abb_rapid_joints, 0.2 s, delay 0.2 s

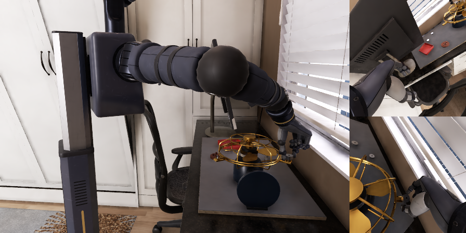R joints 76 83 -93 111 58 -43 40, 526 -407 144, -1 -1 -100, 100 4 -1, 18, tips 15 24 124, 15 70 125, 7 44 71, -10 40 65, -21 39 58. L joints 91 98 -73 134 97 -66 8, 409 321 326, 0 0 -100, -87 49 0, 56, tips 15 -11 125, 24 -82 125, 6 -82 125, -10 -40 66, -22 -39 59. Torso joints 712. Base. Camera -117 -932 454, 41 89 -23, 91 -42 -2
T_ROB_R: MoveAbsJ [76.0,83.4,-92.6,111.2,58.2,-43.4,39.6], vmax, fine, tool0;
T_ROB_R: g_MoveTo 18.5;
T_ROB_R: Set_thumb [14.6,23.8,124.2];
T_ROB_R: Set_index [15.1,70.3,125.0];
T_ROB_R: Set_middle [6.5,44.2,71.1];
T_ROB_R: Set_ring [-10.2,40.2,65.0];
T_ROB_R: Set_little [-21.3,39.0,57.9];
T_ROB_L: MoveAbsJ [91.1,97.6,-72.5,133.7,97.1,-65.7,8.4], vmax, fine, tool0;
T_ROB_L: g_MoveTo 56.3;
T_ROB_L: Set_thumb [14.7,-10.8,124.7];
T_ROB_L: Set_index [23.9,-81.9,125.5];
T_ROB_L: Set_middle [6.0,-82.2,125.3];
T_ROB_L: Set_ring [-9.7,-40.2,65.7];
T_ROB_L: Set_little [-21.7,-39.3,59.2];
Set_torso [712.1];
Set_base [0.0,0.0,0.0];

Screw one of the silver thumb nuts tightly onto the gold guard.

T_ROB_R: MoveAbsJ [77.7,82.9,-93.6,100.6,97.6,-38.1,-20.4], vmax, fine, tool0;
T_ROB_R: g_MoveTo 18.8;
T_ROB_R: Set_thumb [14.2,23.9,124.3];
T_ROB_R: Set_index [15.0,70.1,125.0];
T_ROB_R: Set_middle [6.5,43.7,73.7];
T_ROB_R: Set_ring [-10.2,40.2,66.4];
T_ROB_R: Set_little [-21.1,39.0,59.1];
T_ROB_L: MoveAbsJ [91.1,97.5,-72.5,133.7,97.0,-65.8,8.5], vmax, fine, tool0;
T_ROB_L: g_MoveTo 56.4;
T_ROB_L: Set_thumb [14.8,-10.4,124.7];
T_ROB_L: Set_index [23.9,-81.8,125.5];
T_ROB_L: Set_middle [6.0,-82.1,125.3];
T_ROB_L: Set_ring [-9.7,-40.1,65.7];
T_ROB_L: Set_little [-21.4,-39.2,59.0];
Set_base [0.1,0.0,0.0];
